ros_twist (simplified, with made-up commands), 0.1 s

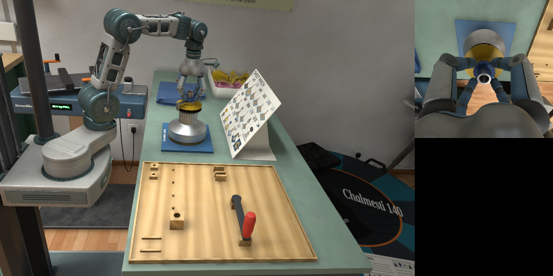R 457 355 1053, 0 0 -100, -66 -75 0, 50, tips 0 -34 157, 35 0 158, 0 35 157, -34 0 157. Base. Camera 374 -850 1550, 13 86 -50, 99 -8 10

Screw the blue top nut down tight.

twist: {linear: {x: 0.000, y: 0.000, z: 0.000}, angular: {x: 0.00, y: 0.00, z: 0.00}}
gripper: {position: 0.053}
thumb: {thumb_x: 0.000, thumb_y: 0.000, thumb_z: 0.000}
index: {index_x: 0.012, index_y: 0.000, index_z: 0.001}
middle: {middle_x: 0.000, middle_y: 0.000, middle_z: 0.000}
ring: {ring_x: 0.000, ring_y: 0.000, ring_z: 0.000}
cmd_vel: {linear: {x: 0.000, y: 0.000}, angular: {z: 0.00}}
